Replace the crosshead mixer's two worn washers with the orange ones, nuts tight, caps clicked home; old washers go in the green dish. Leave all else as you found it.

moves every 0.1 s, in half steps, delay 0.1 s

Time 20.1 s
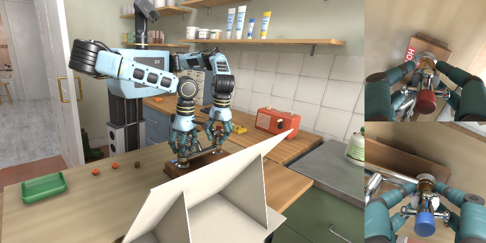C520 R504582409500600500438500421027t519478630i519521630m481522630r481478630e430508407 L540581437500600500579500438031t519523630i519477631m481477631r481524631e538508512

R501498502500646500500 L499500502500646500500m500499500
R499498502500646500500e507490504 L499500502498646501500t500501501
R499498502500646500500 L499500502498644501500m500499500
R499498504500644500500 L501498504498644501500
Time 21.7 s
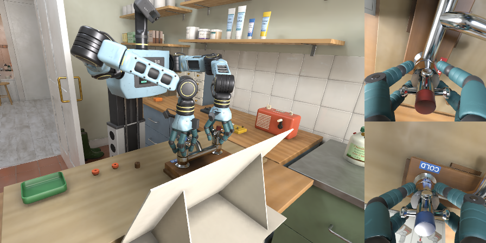C520 R505582409500600500558500581027t519478630i519522630m481521630r481478630e432500409 L540581437500600500419500558034t519525631i519475631m481475631r481525631e540514512

hold
hold
L499498504
Rt499502501i500498501m500497501r500503501 Lt500494500i500505500m500504500r500494500
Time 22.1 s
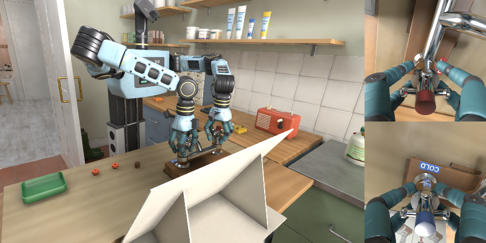C520 R505582409500600500559500581027t519478630i519522630m481521630r481478630e432500409 L540582436500600500419500559034t519525631i519475631m481475631r481525631e540514512

hold
R499498502500498500500t500498501i500497501m500502501 L499498502500498500500i500505500m500504500
R499500502500494500500t500502500i500496499m500495499r500504499 L499498502500494500500i500501500m500501500r500499500
R499500502500486500500t500510497i500485495m500484494r500515495 L499498502500486500500t500495498i500508498m500507498r500492497
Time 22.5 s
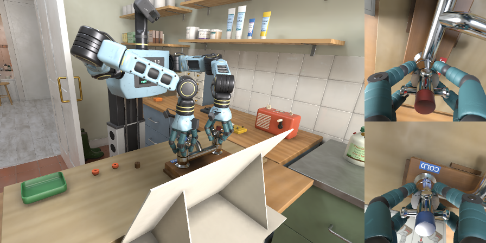C520 R504582409500600500558500581026t519478631i519521631m481521631r481479631e432500409 L540581437500600500419500558025t519520632i519479631m481478631r481521631e540514513

R499500502500446500500t500516494i500476489m500475489r500524489 L499498504498446501500t500491496i500513495m500512496r500487495
R499498502498402501500i500478490m500477490r500523490 L499498504498404501500t500492497i500512496r500488496
R499498502498368501500t500511496i500481492m500481492r500520492 L501498504500368500500t500494498i500509497m500509497r500490497
R499496502500356500500t499509497i500483493m500482493r500517493 L501496504500356500500t500494498i500511496m500510497r500489496
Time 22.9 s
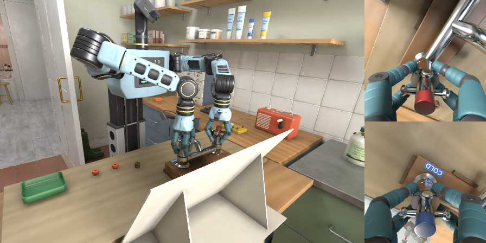C520 R505582409500600500526500596020t519482630i519518630m481518630r481482630e432501409 L540582437500600500404500527022t519518630i519481631m481480630r481519630e540514513

R499496502500354500500m500483493e501512498 L499496504500352500500t500492498i500512496m500511497r500488496e494486493
R499498502500352500500i500484493 L499498504500352500500t500491497i500514495m500513496r500486495
R501496502499352498500t500508497i500484494r500516494 L499496504500352500500
R501496502499352498500 L499496504500352500500i500513495m500512496
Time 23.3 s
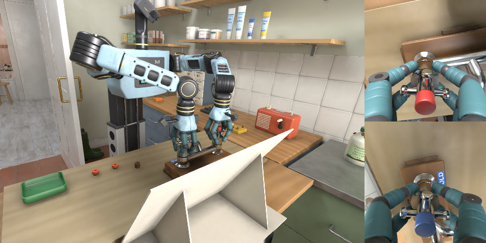C520 R504582409500600501444499583020t519482630i519518630m481518630r481481630e431503408 L540582437500600500417500444021t519518630i519481630m481481630r481519630e540512512

R501496502500352500500 L499496504500350500500t499492498i500512496m500511497r500487496
R501498502498352501500e504510499 L499498504500350500500
R501498502498352499500 L499498504502352499500
R501498502499352498500 L499498504502352499500t500493497i500511496m500510496r500489496
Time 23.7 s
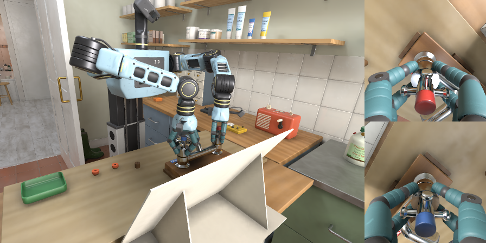C520 R504582409499600500401499511020t519482630i519518630m481518630r481481630e431506407 L540581436500600500489500401021t519518631i519481630m481481630r481519631e539510512

R501496502500350500500 L499498504502352499500t500494498i500510497m500509497r500490497
R501496502500350500500e502508499 L499498504500352500500i500509497m500508497r500491497
R501496504499350498500 L499498504500352500500i500510497r500490497
R501498504499352498500 L499498504500352500500t499493498m500509497
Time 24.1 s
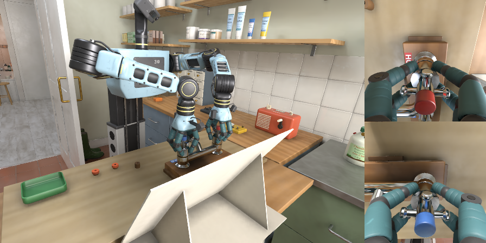C520 R504582409499600500427500431020t519482630i519518630m481518630r481481630e430507407 L540581437500600500569500427021t519518631i519481630m481481630r481519631e539509512

R501498504500352500500 L499496504500352500500r500489496e489486491
R501496504500352500500 L499496504500352500500
R501496504500352500500 L499498504500352500500
R501496504500352500500r501517493e502508499 L499498504500350500500
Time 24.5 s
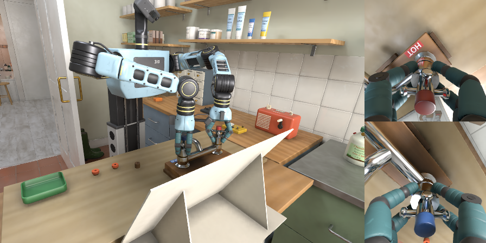C520 R504582409500600500506500400020t519482630i519518630m481518630r481481630e430509406 L540581437500600500600500505022t519518631i519481631m481481630r481519631e537506511

R499498504500352500500 L497498505500352500500
R499498504500360500500 L499498504500360500500
R499498504500400500500 L499498504500400500500
R499498504500446500500 L499498502500446500500
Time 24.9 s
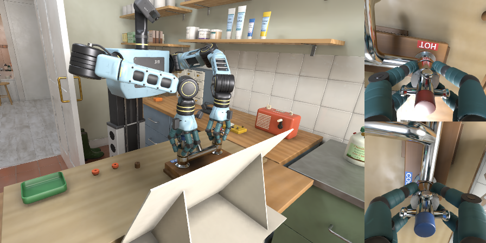C520 R505581409500600500578500438020t519482630i519518630m481518630r481481630e429510406 L540581437500600500562500578021t519518631i519481631m481481630r481519631e536504511

hold
Rt499508497i501483493m501483493r501518493 Lt500496499i500507498m500506498r500494498
L499498504
Lt500495499i500508498m500507498r500492498
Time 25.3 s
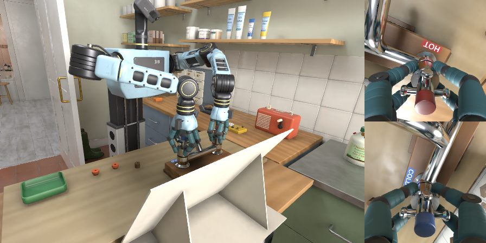C520 R505581409500600500586500450020t519482630i519518630m481518630r481481630e429511406 L540581437500600500550500586022t519519631i519481631m481481630r481519631e535503510

Lt499494498i500510497m500508497r500490497
Lt499493498i501511496m501510497r501489496
Rt499509497i501483493m501482493r501519492 Lt499495498i501509497m501508498r501491497
Lt500496499i501507498m501505499r501494498
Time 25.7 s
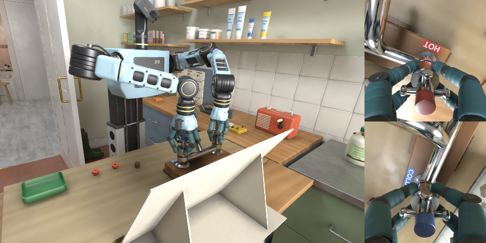C520 R505581409500600500586500449020t519482630i519518630m481518630r481481630e429511406 L540581437500600500551500586022t519518631i519481631m481481630r481519631e535503510

hold
L499500502m501506498r501493498
Ri501483493m501482493r501518493
hold
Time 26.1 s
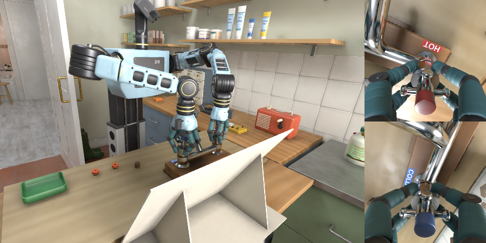C520 R505581409500600500586500449020t519482630i519518630m481518630r481481630e429511406 L540581437500600500551500586022t519519631i519481631m481480630r481519631e535503510

Li501508497m501506498r501492498
Ri501483493m501482493r501518492 Lt499494498i501509497m501508498r501491497
Lt499493498i501510496m501509497r501490497
Rt499507498i501487495m501486495r501514495 Lt500495498i500508497m500507498r500492497
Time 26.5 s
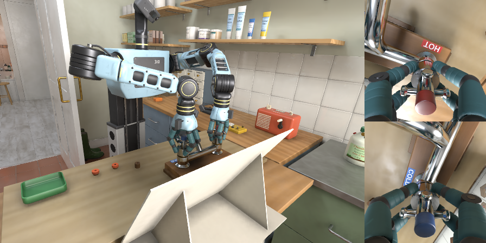C520 R505581409500600500586500449020t519482630i519518630m481518630r481481630e429511406 L540581437500600500551500586022t519519631i519481630m481481630r481519631e535503510

R499498504500502500500t500502500i500495499m500495499r500505499 Lt500498499i500503499m500502499r500497499
R499498504500510500500t500499500i500501500m500501500r500499500 L499498504500510500500t500501500i500499500m500499500r500501500
R499498504500550500500t500497500i500503500m500503500r500497500e505490503 L499498504500550500500t500503500i500497500m500496500r500503500
R501498504500594500500i500503500r500497500 L499500504501596502500t500504500i500496500m500496500r500504500
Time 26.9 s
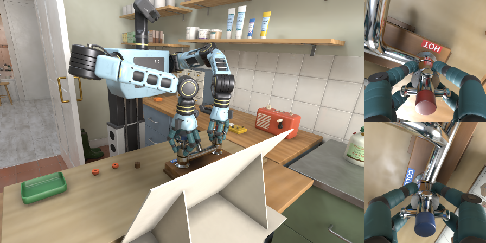C520 R505581409500600500584500447023t519480630i519519630m481520631r481480631e429511406 L540581436500600500553500585024t519520631i519480630m481480630r481521631e535503510

R501498502500630500500 L499500504500630500500
R501498502500642500500 L499500504500642500500t500502500m500498500
R499498502500646500500 L501498504498644501500m500501500
R499498502500646500500e505492503 L499498504500646500500t500501500m500500501r500501500
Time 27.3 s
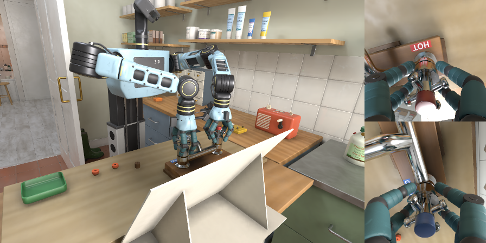C520 R505581409500600500528500404027t519478630i519522630m481522631r481477631e430509406 L540581437500600500596500528031t519523631i519477630m481476630r481524631e536505511

R499498502500646500500 L499498504500646500500i500499500m500499500
R499498502500646500500 L501498504500646500500t500501500
R499498502500646500500 L501500504500644500500m500499500e502512499
R499498502500646500500 L501500502500646500500
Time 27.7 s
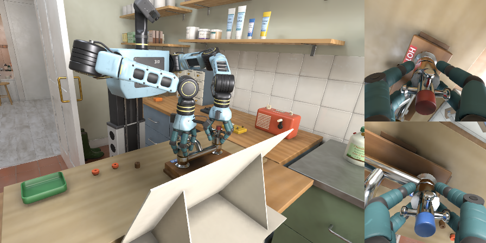C520 R505581409500600500446500416027t519478630i519522630m481522631r481477631e430508407 L540581437500600500584500446033t519524631i519476630m481476630r481525631e538508512

R499498502498644501500e507488504 L499498502498646501500i500499501m500499501
R499498502498644501500 L499498502500646500500
R501498504498646501500 L499500504500646500500
R501498504500646500500 L499500504500646500500
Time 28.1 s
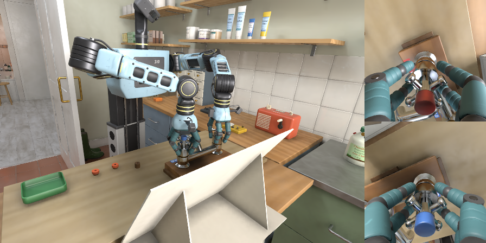C520 R504581409500600500401500485028t519478630i519522630m481522631r481477631e430506407 L540581437500600500515500401034t519525631i519475631m481475631r481525631e539509512

R499498502500646500500e506488505 L499500504498646501500
R499498502500646500500 L499498502498644501500
R499498502500646500500 L501498504498644501500
R501500504500646500500 L499498504500644500500
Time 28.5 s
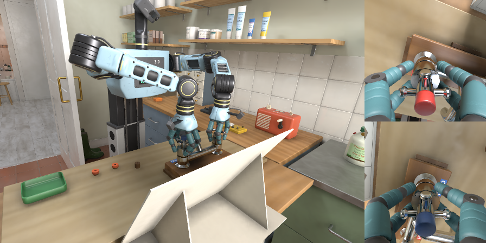C520 R504581409500600500424500565028t519478630i519522631m481522631r481477631e431504407 L540581436500600500435500424034t519525631i519475631m481475631r481525631e540512512

R499498502500646500500e510488505 L499500504500646500500
R499498502500646500500 L499500502500646500500
R499498502500644500500 L499498502500646500500
R501498504500638500500 L499498502500638500500
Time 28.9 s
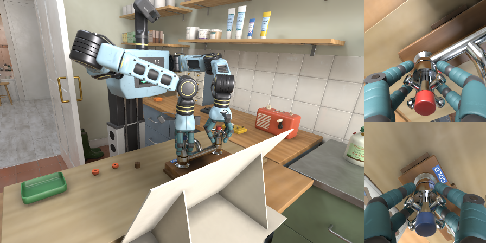C520 R504581409500600500499500600028t519478630i519522631m481522631r481477631e431502408 L540581437500600500400500498034t519525631i519475631m481475631r481525631e540514513

R501500504500598500500e510490505 L499498502500598500500
R501498502500552500500 L499500502498552501500
R499498502t500501500
hold
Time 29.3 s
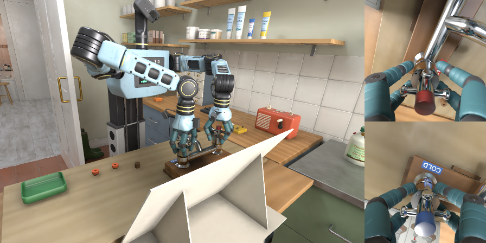C520 R505581409500600500550500587028t519478630i519522631m481522631r481477631e432500409 L540581436500600500413500550034t519525631i519475631m481475631r481525631e540515513

R499498504500500500500 L501498504500500500500
hold
hold
hold
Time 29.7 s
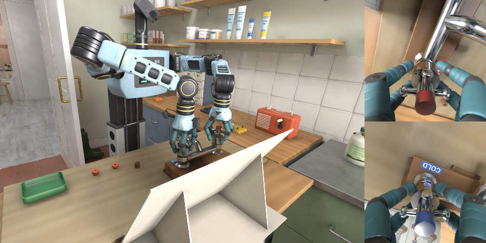C520 R505581409500600500550500586028t519478630i519522631m481522631r481477631e432500409 L540581436500600500414500550034t519525631i519475631m481475631r481525631e541515513

R499498502500498500500t500498501i500496501m500497501r500504501 L499498504500498500500t500496501i500506500m500506500r500496501
hold
R499500502500496500500i500501500m500500501r500500501 L499498504500494500500t500495500i500506500m500506500r500495500
R499500502500486500500t500507498i500490496m500490496r500510496 L499500502500486500500i500504499m500504499r500496499
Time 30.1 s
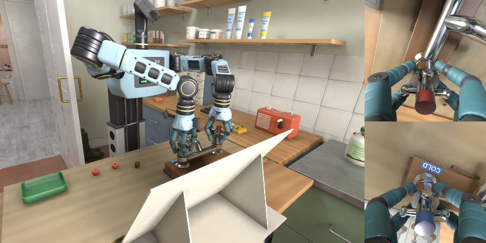C520 R505581409500600500550500587028t519477631i519521632m481521631r481479632e432500409 L540581437500600500413500550027t519522632i519479632m481479631r481522632e541515513

R499500502500446500500t500514495i500480491m500480491r500520491 L499500502500446500500t499494498i500510497m500509497r500491497
R499498502500402500500t500518493i500474488m500474487r500526487 L499500502500402500500t499492497i500514495m500513495r500487495e493490496
R499496502500368500500t499509497i500483493m500484493r500517493 L499498504500368500500t500494498i500510497m500509497r500491497
R499496502500356500500t499509497i500482493m500483493r500518493e501512498 L499498504500356500500t500494498m500509497r500490497
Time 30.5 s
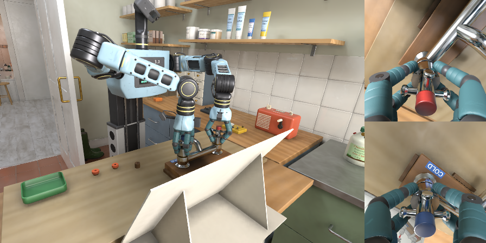C520 R505582409500600500517500599021t520482629i519518630m481517630r481482630e432501408 L540581436500600500401500517022t519520631i519481631m481481631r481520631e540514513

R498496501500352500500t499510497i500479492m500481492r500520492 L499496504500354500500t500493497i500511496m500511496r500489496
R500496500499352498500t499512496i500477490m500478490r500522490 L499498502500352500500t500492497i500513495m500513495r500487495
R500496500499352498500 L499498502499352498500
R500496500499352498500m500478491 L499496502500350500500t500491497i500515494m500515494r500485494
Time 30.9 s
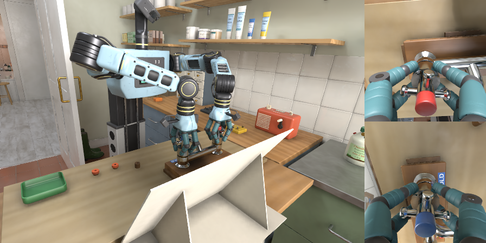C520 R505581409500600501436499577021t519482629i519518630m481518630r481482630e431504408 L540581437500600500423500436022t519519630i519481631m481482630r481519630e540512512

R500496500499352498500i500478490m500479491r500521491e501510498 L499496502500352500500t499490497i500516494m500516494r500484494
R501496502499352498500 L499496504500352500500
R501496502498352499500t500511496i500479491r500520491 L499496504500352500500
R501496502498352499500 L499496504500352500500
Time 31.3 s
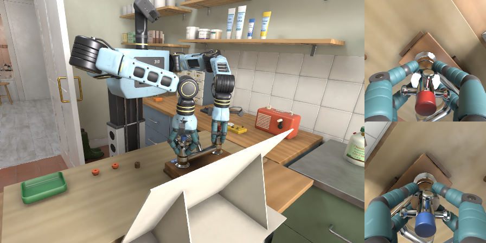C520 R504581409500600501400500501021t519482629i519518630m481518630r481482630e431506407 L540581437500600500499500400021t519519630i519482631m481482630r481519630e539510512

R501496502500352500500 L499496504500352500500
R501496502500352500500t499510497m500480492r500519492e502508499 L499496504500352500500
R502496501500352500500 L499496504500350500500
R502496501499350498500m500481492 L499496504500350500500
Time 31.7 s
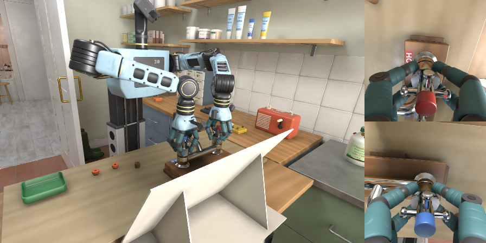C520 R504581409499600500434500425020t519482629i519518630m481517630r481482630e430508407 L540581437500600500575500434021t519519630i519482631m481482630r481519630e539509512

R502496501500350500500r500519492 L501496504502352499500e484486490
R501496504500352500500i500481492 L499496504500352500500
R501496504500352500500 L499496504500352500500
R501496504500352500500e500504500 L499496504500352500500t500491497i500515494m500515494r500485495
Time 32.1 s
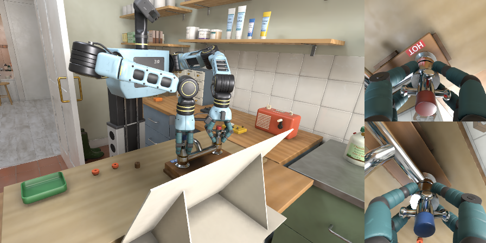C520 R504581409500600500515500401020t519481630i519518630m481517630r481481630e430509406 L540581436500600500599500516021t519519630i519482631m481482630r481519630e537506511

R501496504500352500500t499510497m500482493r500519493 L499496504500352500500
R501496504500360500500 L499496504500360500500
R499496504500400500500 L499496504500400500500
R499496504500446500500 L499496504500446500500
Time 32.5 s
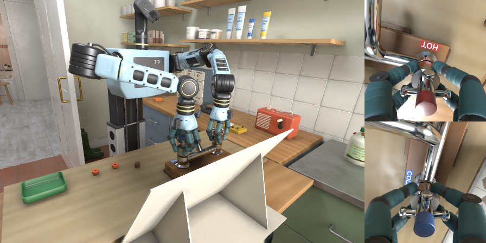C520 R505581409500600500584500446021t519481630i519518630m481517630r481481630e429510406 L540581436500600500554500584021t519519630i519482630m481482630r481519630e535504510

hold
Rt499505498i500489496m500490496r500512496 Lt499495499i500510497m500509497r500491497
hold
Rt499506498i500488495m500489496r500513495 Lt500494498i500511496m500510496r500490496
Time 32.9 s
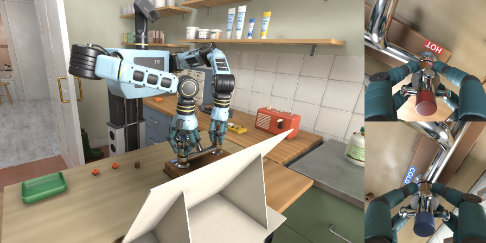C520 R505581409500600500591500458021t519480630i519518630m481517630r481481630e429511406 L540581436500600500541499591022t519519630i519481631m481482630r481519630e535503510

Rt500509497i500484494m500486494r500516493 Lt500494498i500510496m500509497r500490497
Rt500511496i500481492m500482492r500520491
Rt500507498i500486495m500488496r500514495
R500494506
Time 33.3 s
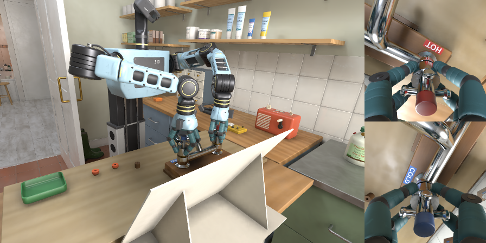C520 R505581409500600500591500458021t519481629i519518630m481517630r481481630e429511406 L540581436500600500542499591022t519519630i519481630m481482630r481520630e535503510

hold
Rt499507498m500487495
Rt499508497i500484493m500485494r500517493
Rt499510497i500482492m500483493r500519492
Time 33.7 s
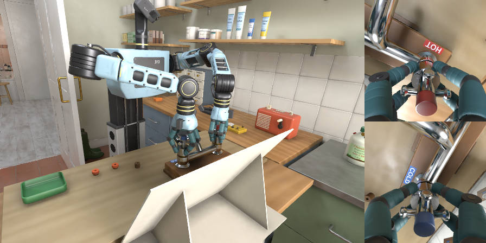C520 R505581409500600500591500458021t519481630i519518630m481518630r481481630e429511406 L540581436500600501542499591022t519519630i519481630m481482630r481520630e535503510

Rt499511496i500480491m500481492r500521491
Rt500508498i500485495m500486495r500515495 Lt500496499i500507498m500507498r500493498
R499494504500502500500t500502500i500496499m500496499r500504499 L500498506498502501500t500499500i500502500m500502500r500498500
R499496504500514500500t500498500i500502500m500502500r500499500 L500498506498514501500t500501500i500499500m500499500r500501500
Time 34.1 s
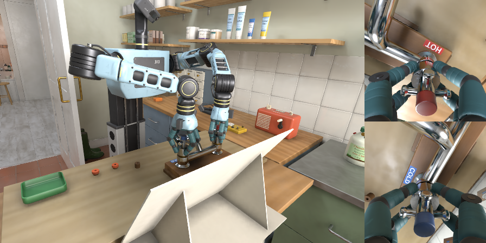C520 R505581409500600500591500458021t519481630i519518630m481518630r481481630e429510406 L540581436500600501542499591022t519520631i519481631m481482630r481520631e535503510

R499496504500554500500t500497500i500503500m500503500r500497500 L500498506500556500500t500503500i500497500m500497500r500503500
R499496504500598500500e505490503 L499498504500598500500t500504500i500497500m500497500r500503500
R499498504500630500500 L499498504500630500500
R499498502500644500500t500501500 L499500504500642500500t500501500
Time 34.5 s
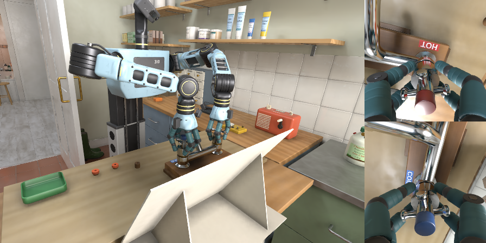C520 R505581409500600500571500430027t519478630i519521630m481522631r481478631e429510406 L540581437500600500571500571029t519523631i519478631m481478631r481523631e536504510

R499498502500646500500t500501500 L499500504500646500500
R499498502500646500500 L499500504500646500500
R499498502500646500500 L499498504500646500500
R499498504500646500500e507488504 L501498504500646500500i500499500m500499500
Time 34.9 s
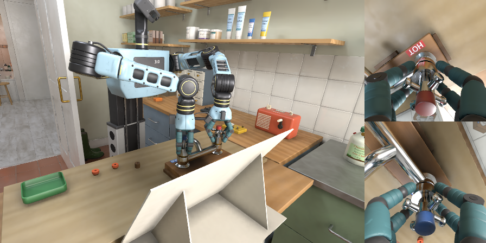C520 R505581409500600500494500400027t519479630i519521630m481522631r481478631e430509406 L540581437500600500600500494030t519523631i519477631m481478631r481523631e537506511

R499498502498646501500 L501498504500646500500t500501500m500498500r500501500
R501498504498646501500 L499500504500646500500e500508500
R499498502500646500500 L499498502498644501500t499501500i500499500
R499498502500646500500 L499500502498644501500i500499500m500499500r500501500
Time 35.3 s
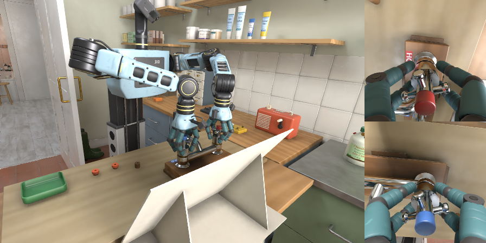C520 R505581409500600500421500439027t519479630i519522630m481522631r481478631e430507407 L540581437500600500561500421032t519524631i519476631m481476631r481524631e538509512

R499500502500646500500 L499498502498646501500i500499500
R499500504500644500500 L499500504500646500500
R501498504500644500500e510488505 L501498504500646500500
R499498504500646500500 L501498504500646500500
